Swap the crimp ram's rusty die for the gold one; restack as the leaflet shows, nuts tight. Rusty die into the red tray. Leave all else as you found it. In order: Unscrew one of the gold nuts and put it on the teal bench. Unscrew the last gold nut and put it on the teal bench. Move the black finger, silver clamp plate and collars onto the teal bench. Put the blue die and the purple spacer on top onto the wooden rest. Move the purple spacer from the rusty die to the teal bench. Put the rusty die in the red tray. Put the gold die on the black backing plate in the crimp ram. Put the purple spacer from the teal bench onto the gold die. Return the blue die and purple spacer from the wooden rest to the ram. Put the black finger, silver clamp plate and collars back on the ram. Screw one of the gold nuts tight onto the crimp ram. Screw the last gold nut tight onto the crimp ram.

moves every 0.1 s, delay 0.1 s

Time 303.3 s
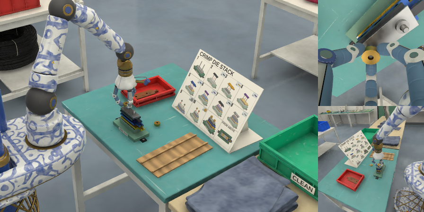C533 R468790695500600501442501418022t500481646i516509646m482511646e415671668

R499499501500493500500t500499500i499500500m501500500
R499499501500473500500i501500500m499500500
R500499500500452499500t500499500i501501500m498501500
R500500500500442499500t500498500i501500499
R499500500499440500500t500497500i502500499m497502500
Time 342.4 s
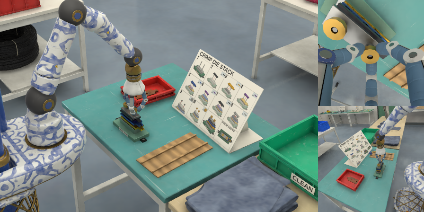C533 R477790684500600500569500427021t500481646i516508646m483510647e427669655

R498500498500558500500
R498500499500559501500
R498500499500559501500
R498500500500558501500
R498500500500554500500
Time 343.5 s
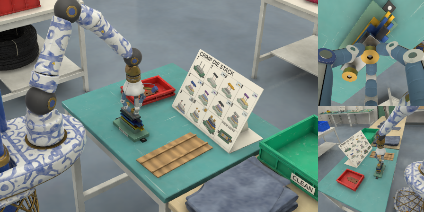C533 R477790683501600500431501427021t500481646i515508646m483510647e421670664

hold
hold
R500500500i489497494m512492493
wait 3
Rt501507497i490497495m512492494
R499499501500499500500t500503499i495499498m506496498
R498499501499494500500t500499500i500500501m500500501
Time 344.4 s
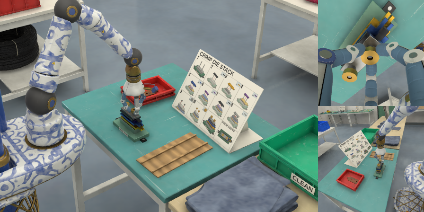C533 R477790683501600500431501427021t500482645i515508645m482511646e421670664

R498499501499474500500i501500500m499500500
R498500501499452500500t500499500i501501500m499501500
R500500500500442500500t500499499i501501499m498502499
R500500499500441500500t500498499i502501499m497502499
R500499499500441500500
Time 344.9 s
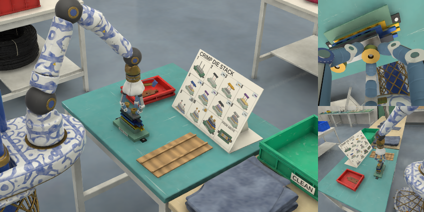C533 R477790684501600500496500400027t500479646i517511646m481512646e424669660

R500499500499441500500m498501500
R501500500499441500500
R501500499500441500500t500499501i502501501
R500500499500441500500t500498501
R500500499499441500500i503501501
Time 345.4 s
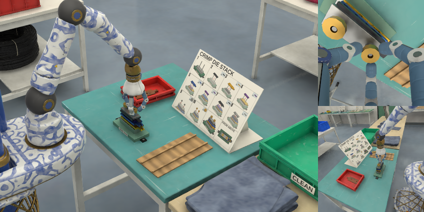C533 R477790684501600500582499443031t500477645i519511645m478513646e426669655

R500500500499441500500
R500500500500441501500
R500500500500440501500i501501500
R500500500499441500500
R500500500499441500500
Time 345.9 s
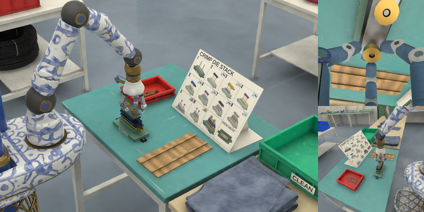C533 R477790684500600500587500549033t500475646i522512646m478513646e430669650

R500500499500441500500
R501500499500441500500
R500499500499441500500e509502487
R500499500499441500500
R500500499499441500500
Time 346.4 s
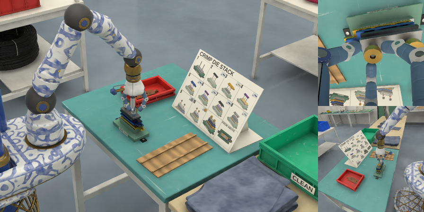C533 R477790684501600500494500600034t500475646i522513646m478513646e434669644

R500500499499441500500
R500500500499441501500
R500500500499441501500
R500500500500441500500
R500500500500441500500
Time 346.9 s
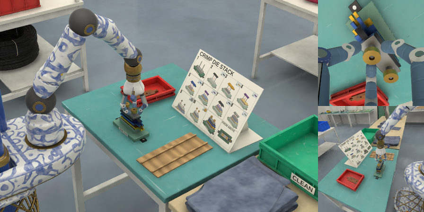C533 R477790684500600499407500538034t500475646i522513646m478513646e439671638

R500500499499445500500
R501500500500466500500
R500500500500488500500
hold
hold
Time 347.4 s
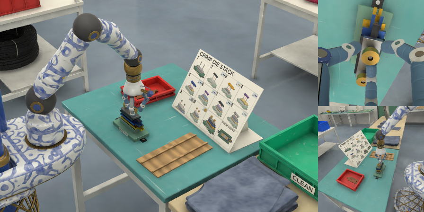C533 R477790684501600500407501464034t500475646i522513646m478513646e442673633

R500500500500502500500t500502500i498499500m501499500
R500500500500503500500t500504500i496498500m503498500
R500500500500503500500
R500500500500505500500t500504500i496498500m503498500
R500500500500509500500t500504500i496498500m499500500
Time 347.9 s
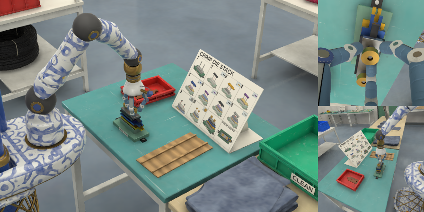C533 R477790684501600500406501467029t500479646i519511646m480512646e442672633

R500500500500515500500t500501500i498499499m502498499
R500500500501530500500t500503498i495497497m506496497
R500499500501545500500t500503498i495497497m508495497
R500499500501553500500t500504498i494497497m508494497
R501499500500556500500t500504498i493497497m508493496
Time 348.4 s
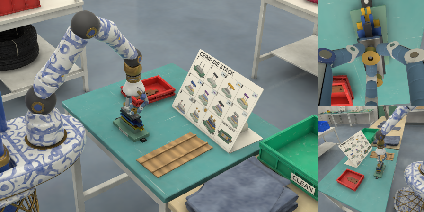C533 R477790684500600500401500512023t500482645i516508645m481512646e440671636

R501499500500558500500t500505498i491497496m509492495
R501499500501559499500t500505498i490496496m510491495
R501499500501558499500i490496495
R502499500500558500500i489496495
R502499500500558500500
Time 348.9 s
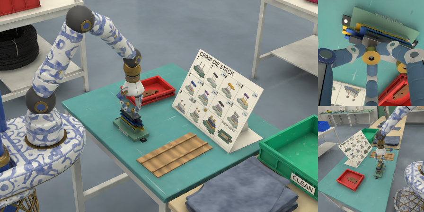C533 R476790684501600500464500593021t500483645i516508645m483512646e435669643

R502499500501558500500m508491495
R502499499501559499500i488497495
R502499499500559499500i488498495
R502499499500558500500
R502499498501558500500
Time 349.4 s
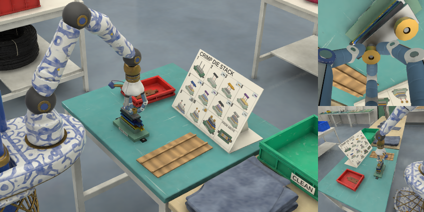C533 R476790684501600500567500574021t500482645i517508645m483511646e431669649

R502499498501559500500
R501499498500559500500
R501499498500558500500
R500499497500558500500
R500499497500559500500
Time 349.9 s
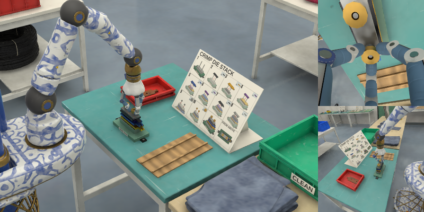C533 R477790684500600500597500474022t500481646i516507645m483510646e428669654

R499499498500558500500
R499499498500558500500
R499499498500558500500
R499499499500558500500
R498499499500558500500
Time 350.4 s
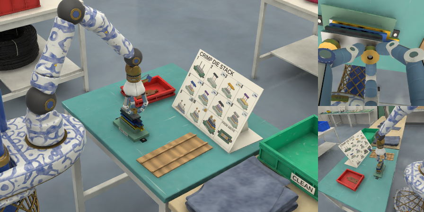C533 R477790684501600500510500400021t500481646i516507645m482510646e424670661

R498499499500558501500
R498499500500554501500
R498499500500534500500
R498499501500512500500
hold
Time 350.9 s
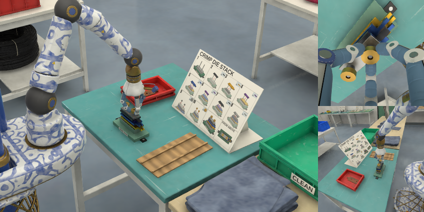C533 R477790683501600500432501426021t500481646i516508645m482510646e421671665

hold
R500500500500500500500
hold
hold
hold
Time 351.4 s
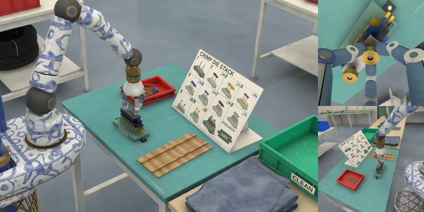C533 R477790683501600500430501428021t500482645i515508645m482510646e421671665

R500500500500500500500
hold
hold
hold
R499499501500498500500t501504498i493499497m507495497
R498499501499493500500t500501499i498500499m502499499
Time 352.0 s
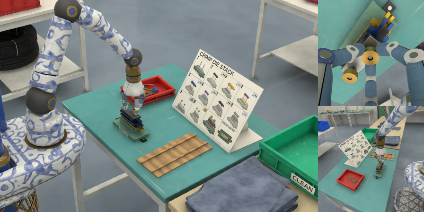C533 R477790683501600501430501428021t500482645i515508645m482510646e421671665

R498499501499473500500t500499500i501500500m499500500
R498499501499452500500t500499500i501500500m499501500
R499499500500442500500t500499500i501500500m498502500
R500499500500441500500t500498500i501501500m497502500
R500500499500441500500i501501500m499501500
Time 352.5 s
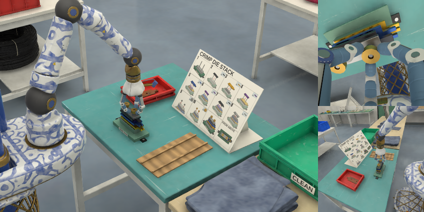C533 R477790684501600500485500401026t500479646i517510646m481511646e423670662

R500500499499441500500i501500499
R500499500499441500500
R501499500500441500500
R501500499500441500500i501501500
R500500499500440500500
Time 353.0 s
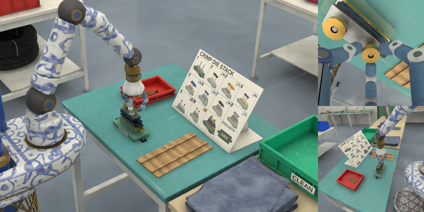C533 R477790684501600500582499443029t500477646i519510645m479512646e426669656

R500500500499441500500
R500500500499441500500t500499500i501501501m499500500
R500500500499441501500t500498500i502501501
R500500499499441501500
R500500500500441500500m499501501
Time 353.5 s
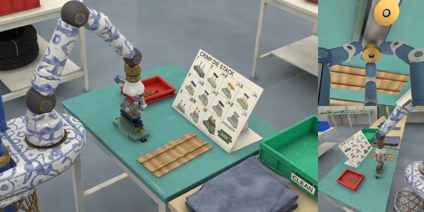C533 R477790684500600500581500559032t500476646i520512646m479512646e431669650

R500500500500441500500t500499501
R500500500499441500500
R500500500499441500500i501501501
R500500499499441501500e510502486
R500500499499441501500
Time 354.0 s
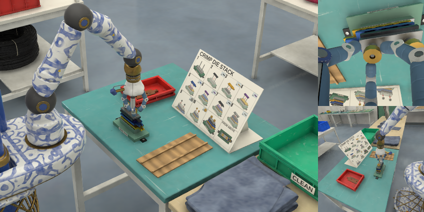C533 R477790684501600500493500600034t500475647i521512646m478513647e434669645

R501500500500441500500
R500500500500441500500
R500499499499441500500
R500500499499441500500
R500500500499441501500
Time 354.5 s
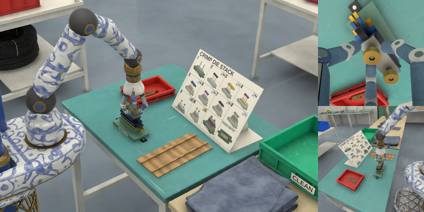C533 R477790684501600500407501538035t500475647i522513647m478513647e439671638

R500500500499445501500
R500500500500466500500
hold
hold
hold
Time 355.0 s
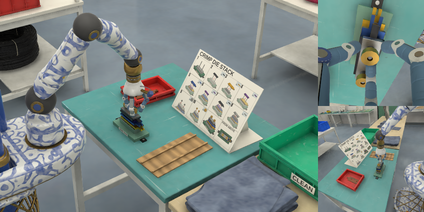C533 R477790684501600500407500464035t500475647i522513647m478513647e442673633

Rt500503500i497498500m503498500
R500500500500502500500t500509500i493495500m508496500
R500500500500504500500t500504499i497498499m503498499
R500500500500505500500t500508496i489494494m512493494
R500500499500508500500t500514492i481489488m521488487
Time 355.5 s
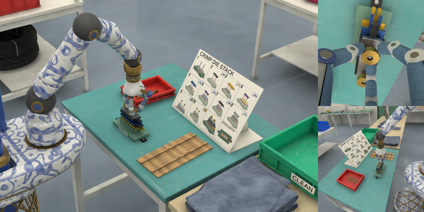C533 R477790684501600500405500468025t500480646i517510646m481511647e442672634

R501499499500515500500i483490490m520488488
R501499500501530500500t500514493i483491490m521487487
R501499500501545499500t500516491i481491488m524484484
R501498500501554499500t500518490i478489485m526482482
R501498500500558500500t500517491
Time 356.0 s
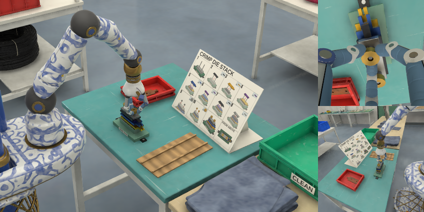C533 R476791684500600500402500521019t500483644i514507644m483512646e440671637

R501498500500559500500
R502498500501559499500i477490485m525481482
R502498500501560499500
R502498500501559500500
R503498500500559500500
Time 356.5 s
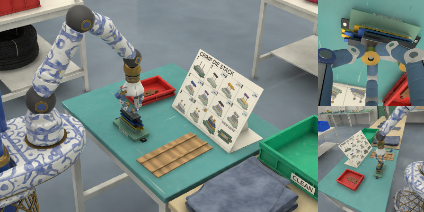C533 R476791684500600500485500599019t500483644i515507644m484512646e434669644

R503498499500559499500
R503498499500559499500i475491484m523480482
R502498499501560499500
R502498498501559500500
R502498498501559500500
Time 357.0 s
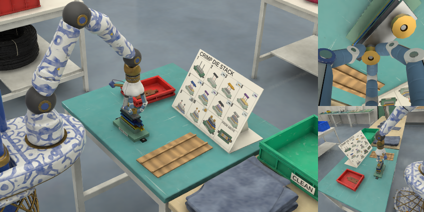C533 R476791684500600500574500567019t500483645i515507644m484511646e431669649

R502498497500559500500i474492484m522480483
R502498497500558500500
R501498497500552500500
R500498497500546499500
R500498497500543499500
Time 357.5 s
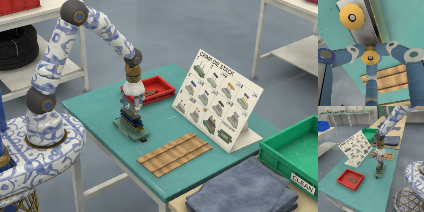C533 R477791684500600500596500471019t500482645i515506644m484511645e428669654

R500498497500543500500i474493484m521479483
R500498497500543500500
R499498498500543500500i472495484
R499498498500543500500
R499498498500541500500i471497483m519477483
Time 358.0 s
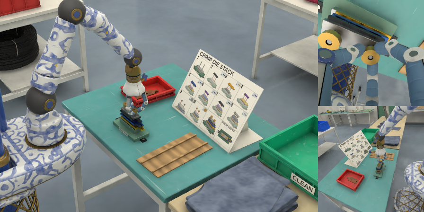C533 R477791684500600500547500412020t500482645i516504644m486512645e425669658

R499498499500531500500
R499498499500521500500i470499484m517475483
R500499499500498500500
Ri470500484m516473483
R499499499
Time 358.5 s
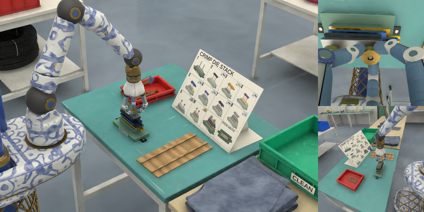C533 R477791684501600500519500402019t500482645i516504644m486512645e424670661

Rt501518490i470501484m517473482
hold
Rt501515492i474496486m519479484
R499495500t500507497i489500495m507489495
R499490500t500499500i501500500m500500501
R499479499t500499500i501501500m499500500
R499467499t500498500i501501500m499500499
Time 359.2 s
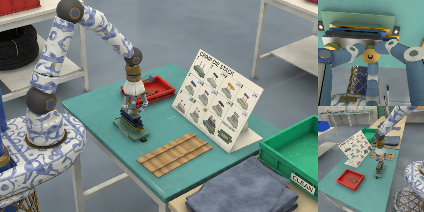C533 R477788684500600500519500402023t500481645i518505644m484513647e424669660

R499459500t500495501i504504501m496502500
R500454500t500489501i509508502m489504501
R500455499t500484501i514512502m485506501
R500462499t500482500i516513501m483507500
R500473500t500487500
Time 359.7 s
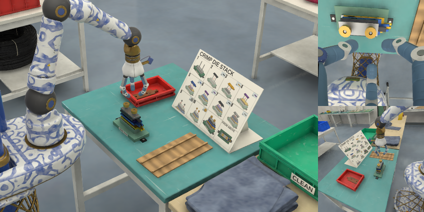C533 R477766684501600501519500402048t500467646i527514646m473517647e414663650

R500483500i507505500
R500492500
Rm498501500
hold
hold
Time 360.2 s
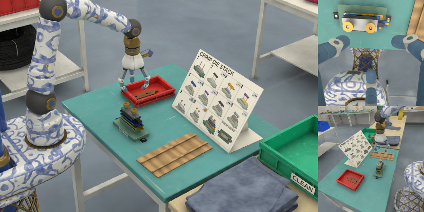C533 R477760684501600500519500402069t500457646i537521646m463521646e412662647

hold
hold
hold
hold
R500499500
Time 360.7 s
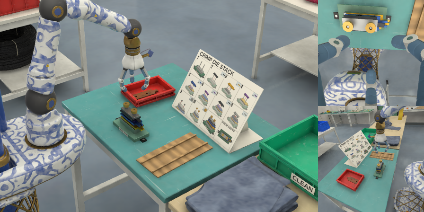C533 R477760684500600500519500402069t500457646i537521646m463522646e412662647

hold
hold
hold
hold
hold
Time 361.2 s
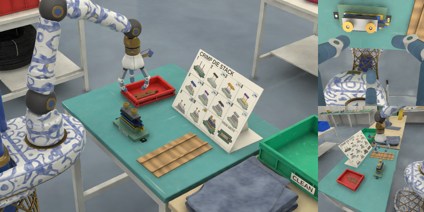C533 R477760684500600500519500402069t500457646i537521646m463522646e412662647

done
